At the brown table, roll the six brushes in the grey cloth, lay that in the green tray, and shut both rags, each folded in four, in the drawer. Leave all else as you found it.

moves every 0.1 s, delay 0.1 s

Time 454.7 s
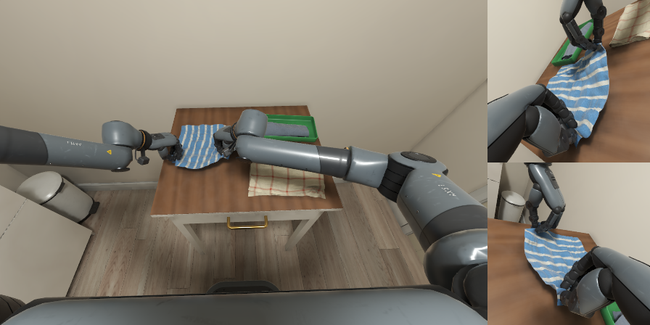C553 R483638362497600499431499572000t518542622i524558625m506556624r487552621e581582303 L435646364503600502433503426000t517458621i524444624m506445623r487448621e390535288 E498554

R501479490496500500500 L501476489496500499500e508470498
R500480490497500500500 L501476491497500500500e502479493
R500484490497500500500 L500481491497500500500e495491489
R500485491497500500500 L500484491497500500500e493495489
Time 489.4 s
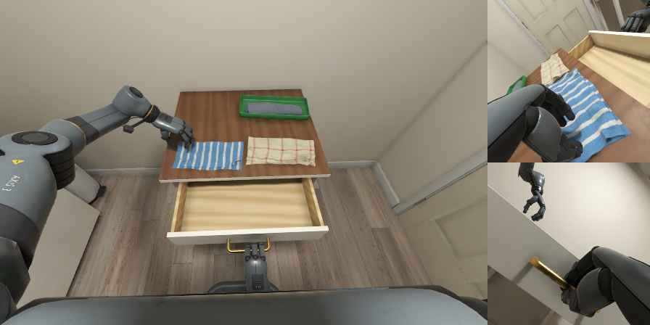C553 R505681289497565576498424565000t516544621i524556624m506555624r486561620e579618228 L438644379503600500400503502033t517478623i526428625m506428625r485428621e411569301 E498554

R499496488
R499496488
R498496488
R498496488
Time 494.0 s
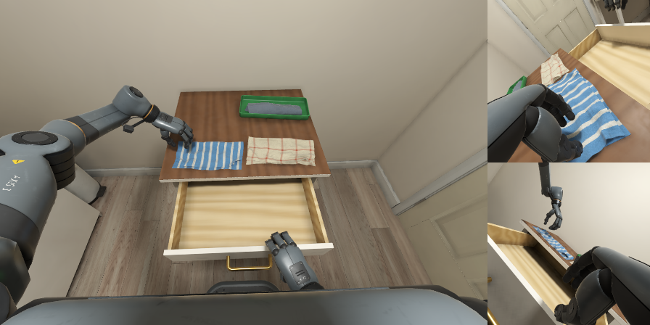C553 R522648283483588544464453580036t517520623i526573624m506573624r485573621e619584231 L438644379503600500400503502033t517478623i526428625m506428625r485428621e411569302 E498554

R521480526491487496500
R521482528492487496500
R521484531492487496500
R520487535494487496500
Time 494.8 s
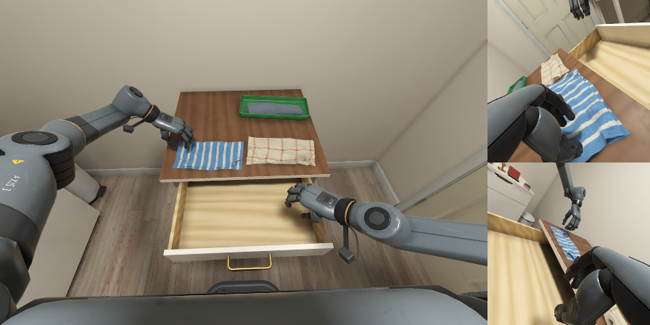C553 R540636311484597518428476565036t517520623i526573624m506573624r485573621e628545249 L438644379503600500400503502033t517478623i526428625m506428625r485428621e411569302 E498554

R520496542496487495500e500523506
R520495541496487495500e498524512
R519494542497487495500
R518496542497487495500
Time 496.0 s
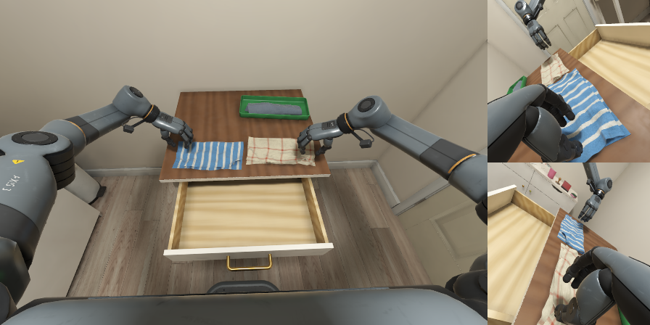C553 R561638367494600501402494519036t517520623i526573624m506573624r485573621e612573282 L438644379503600500400503502033t517478623i526428625m506428625r485428621e411569302 E498554

R506508528501495498500
R505505519501496499500
R504503512
R502502506500499499500
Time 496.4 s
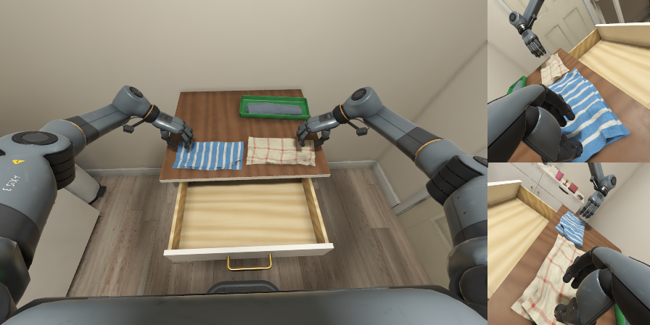C553 R563641378495600501401495511036t517520623i526573624m506573624r485573621e599576295 L438644379503600500400503502033t517478623i526428625m506428625r485428621e411569302 E498554

hold
hold
R501500499
Lt500501500i500499500m500499500r500499500
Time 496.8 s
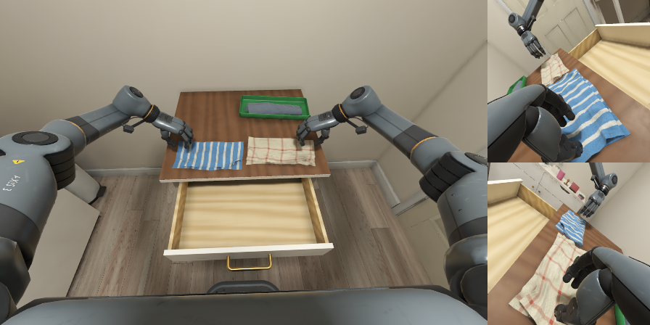C553 R563642379496600501401496510036t517520623i526573624m506573624r485573621e597576296 L438644379503600500400503502033t517478623i526428625m506428625r485428621e411569302 E498554

L501502499
L503505499t500501500
L504509499
L505511499
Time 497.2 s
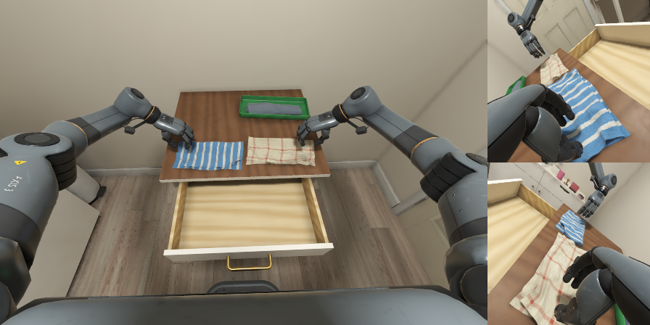C553 R564642379496600501401496510036t517520623i526573624m506573624r485573621e597576296 L439645379503600500400503502035t517479623i526427625m506427625r485427621e411569302 E498554

L505513498
L504514498499500501500
L503513499
L502510500
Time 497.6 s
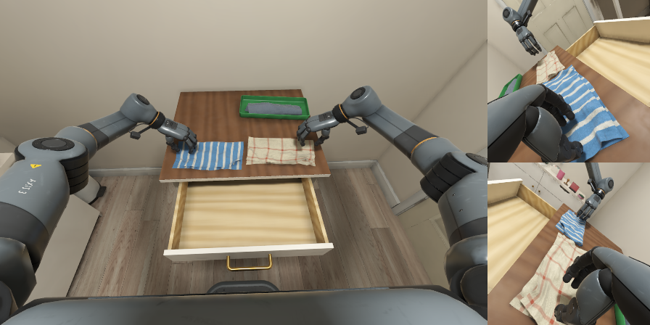C553 R564642379496600501401496510036t517520623i526573624m506573624r485573621e597576296 L441651378503600499400503502035t517479623i526427625m506427625r485427621e415573303 E498554

L500507499
L500504499
hold
hold
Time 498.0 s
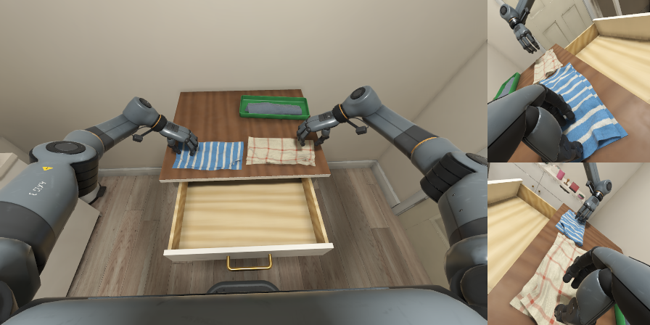C553 R564642379496600501401496510036t517520623i526573624m506573624r485573621e597576296 L441654378503600499400503502035t517479623i526427625m506427625r485427621e417575303 E498554

L499500500
hold
L500500500
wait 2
L500501500
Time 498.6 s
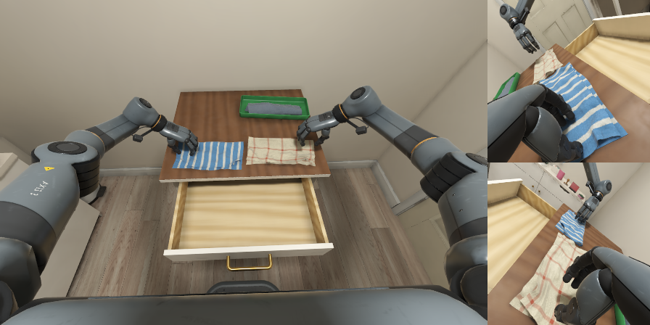C553 R564642379496600501401496510036t517520623i526573624m506573624r485573621e597576296 L441654378503600499400503502035t517479623i526427625m506427625r485427621e418576303 E498554

L500502500
L500503499
L500503500
L500503500
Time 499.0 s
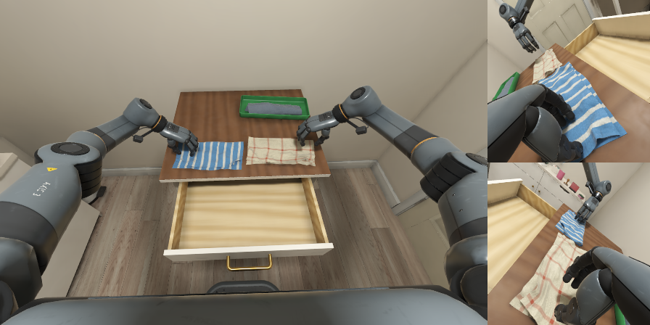C553 R564642379496600501401496510036t517520623i526573624m506573624r485573621e597576296 L441655378503600499400503502035t517479623i526427625m506427625r485427621e419576303 E498554

Lt500501500
hold
L500504499
L500503499
hold
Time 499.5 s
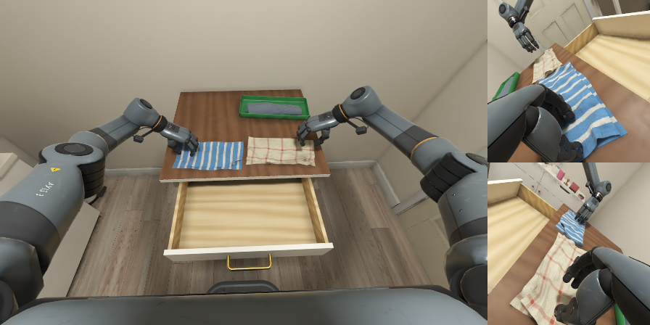C553 R564642379496600501401496510036t517520623i526573624m506573624r485573621e597576297 L441655379502600500400502502036t517479623i526427625m506427625r485427621e420577303 E498554

Lt500501501
hold
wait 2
Lt500499500i500501500r500503500
Lt500494499i500504499m500502499r501507500
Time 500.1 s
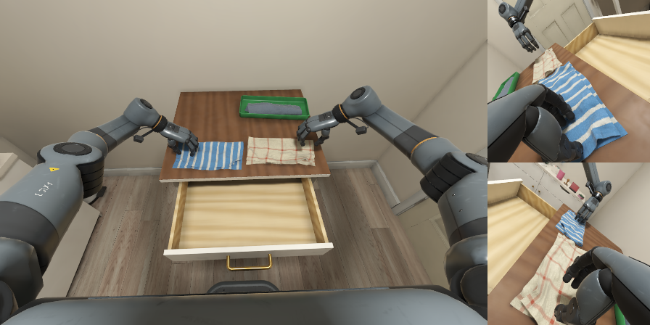C553 R564642379496600501401496510036t517520623i526573624m506573624r485573621e597576297 L441655379502600500400502502036t517479624i526427625m506427625r485427621e419577303 E498554

L501504499t501488498i499507499m500504499
L503503499t501483496i499509498m500505499
L504503499i499507499r500502500
L503503499t501491498i500506499m500504500r500503500
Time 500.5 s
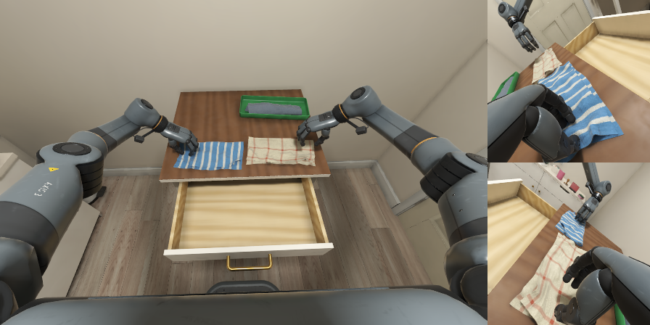C553 R564642379496600501401496510036t517520623i526573624m506573624r485573621e597576296 L441655379502600499400502502016t517466621i525435623m506431624r486434621e419577303 E498554

L503502499t501495499m500503500
L502502500t500496500i500504500m500503500r500503500
L502503500t500497500m500503500r500503500
L502503500t500497499i500503499m500503500r500503500
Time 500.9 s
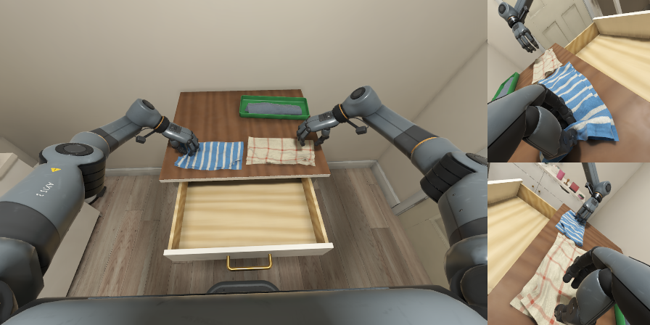C553 R564642379496600501401496510036t517520623i526573624m506573624r485573621e597576297 L443656379503600499400503502004t518460620i525441623m506436623r486437621e420577303 E498554

L502503500t500496499i500503499m500503500r500504500
L503503500t500495499i500503500
L504503499
L504503499i500503500m500502500r500502500
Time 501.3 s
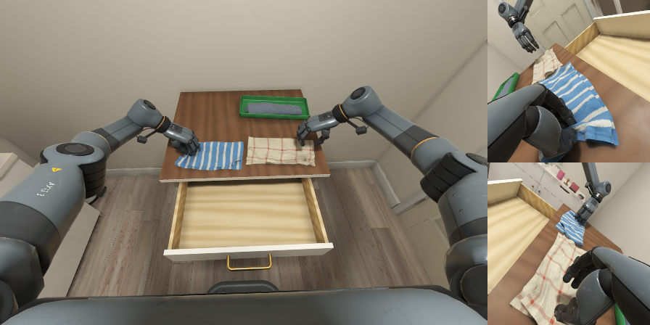C553 R564642379496600501401496510036t517520623i526573624m506573624r485573621e597576297 L444656379503600499400503502001t518459620i524443623m506439623r486441621e420577303 E498554

Lt501494498i500503499m500503500r500502500
Li500504499r500502500
Lt501493498
hold
Lm500502500r500501500
Lt501492498i500505499
Lm500503499
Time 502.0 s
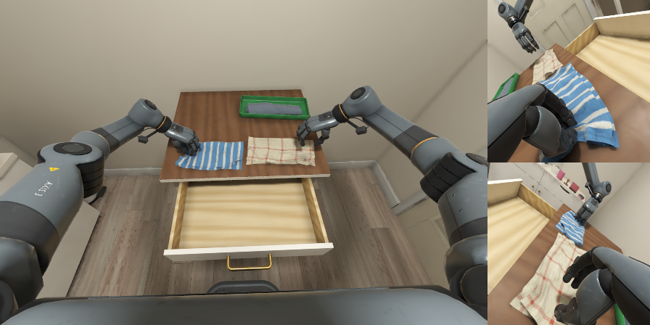C553 R564642379496600501401496510036t517520623i526573624m506573624r485573621e597576297 L444655379503600499400503502000t518459621i524444624m506441624r487444621e420577303 E498554

Lr500501500
L500502500t501491497i500506498m500504499r500502500
L500499500
L501495500
L501490500
L501486500501500501500t501490497i499507498
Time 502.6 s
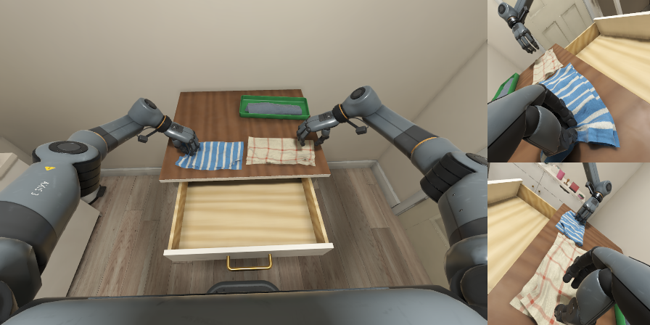C553 R564642379496600501401496510036t517520623i526573624m506573624r485573621e597576296 L445655378502600499400502502000t518459622i524443624m506442624r487446621e418575303 E498554

L501485500m500503499r500501500
L501486499
L501487499t501490496i499508497m500504499r500501500
L501486500500500501500i499509497r500501500
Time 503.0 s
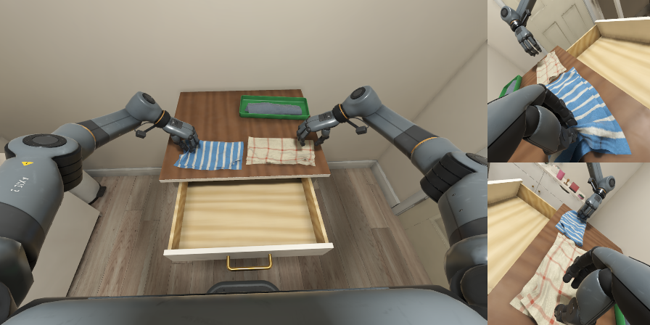C553 R564642379496600501401496510036t517520623i526573624m506573624r485573621e597576296 L445649378501600500400501502000t517459622i524443625m506443624r487447621e412570303 E498554

L501486500
L500488500t501489496
L500491500
L500494500r500501500
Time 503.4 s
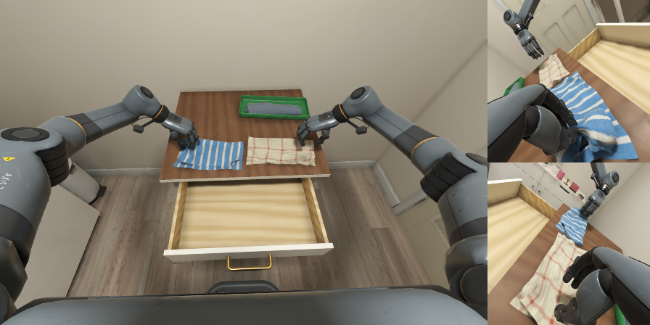C553 R564642379496600501401496510036t517520623i526573624m506573624r485573621e597576296 L445644378500600500400500502000t517459622i524443625m506443624r487448621e409566302 E498554

L501496500
hold
Lm500504498
hold
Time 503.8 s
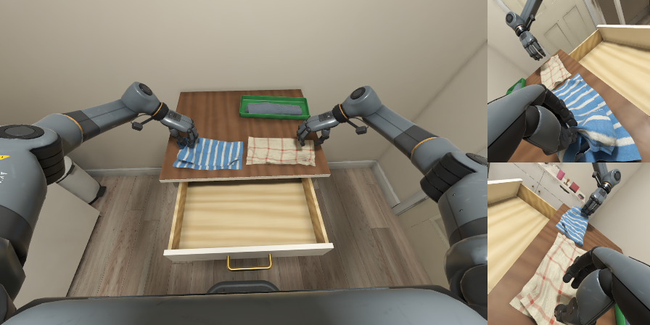C553 R564642379496600501401496510036t517520623i526573624m506573624r485573621e597576296 L445641378501600500400501502000t517459622i524443625m506443624r487448621e409565302 E498554

hold
L500501500499499502500
L500502500498499505500
L500503500497499507500
L501504500495499509500
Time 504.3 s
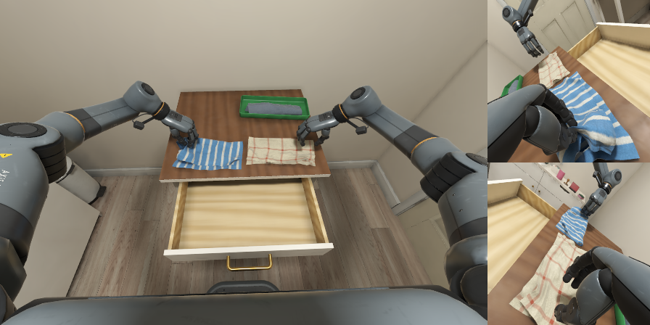C553 R564642379496600501401496510036t517520623i526573624m506573624r485573621e597576296 L445642378496600498400496501000t517459622i524443625m506443624r487448621e409564303 E498554

L501504500494499510500
L501506499494499511500
L500506499494499511500
L500506500494498511500
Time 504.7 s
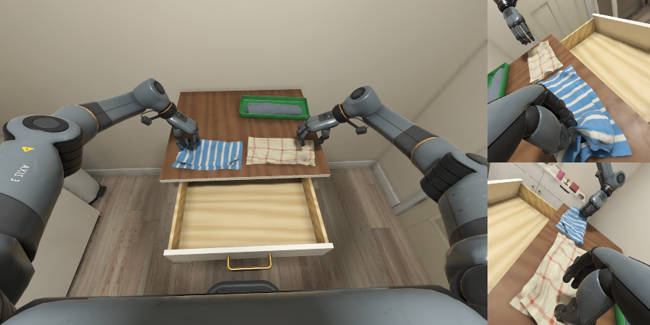C553 R564642379496600501401496510036t517520623i526573624m506573624r485573621e597576296 L445644378481597489402480501000t517459622i524443625m506443624r487449621e416564306 E498554

L500505500494498511500
L501505500494499510500
L500506499495499509500
L500505498496499508500
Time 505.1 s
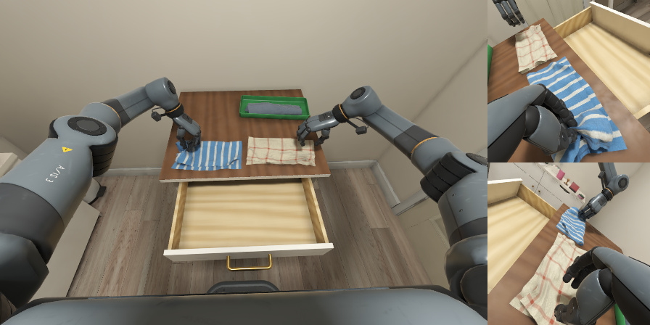C553 R564642379496600501401496510036t517520623i526573624m506573624r485573621e597576296 L444646378466592480406466501000t517459622i524444624m506444624r487449621e428567309 E498554

L500504498497500505500e519512498
L501502499498500503500e509507498
L500498502500500502500e503503499
hold
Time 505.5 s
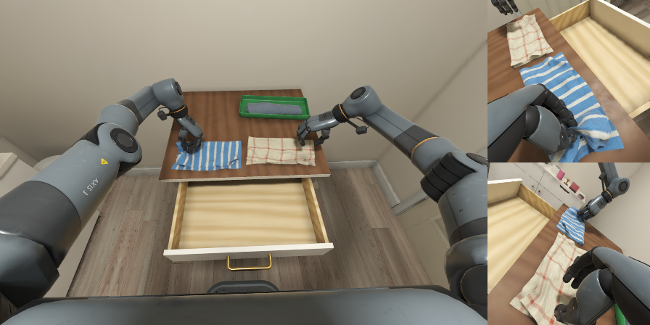C553 R564642379496600501401496510036t517520623i526573624m506573624r485573621e597576296 L444647377460588476409459502000t517459622i524444624m506444624r487449621e436572309 E498554

hold
hold
hold
hold
L500502500500500499500e497495501
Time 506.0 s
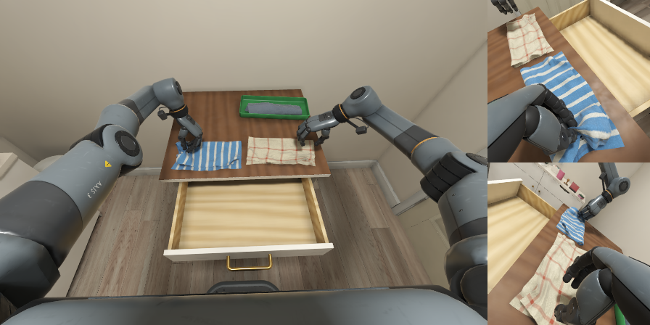C553 R564642379496600501401496510036t517520623i526573624m506573624r485573621e597576296 L444647377460588477409459501000t517459622i524444624m506444624r487449621e436572309 E498554

L503502500501500498500e493489503
L504503500503501497500e489489502
L508501502505502495500e485492500
L508501503506502494500
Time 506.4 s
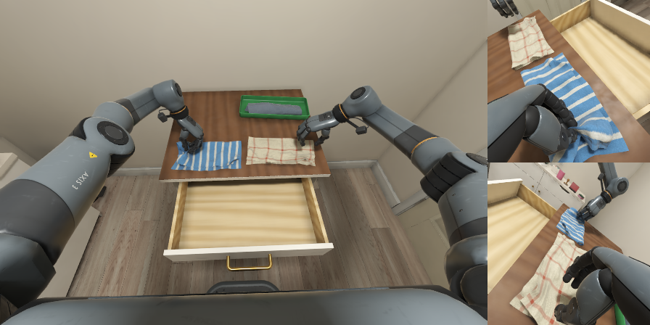C553 R564642379496600501401496510036t517520623i526573624m506573624r485573621e597576296 L445648377462590478408461501000t517459622i524444624m506444624r487449621e433569310 E498554

L509501503506502494500
L508502502506502493500
L505504501506502492500
L503505501506502492500
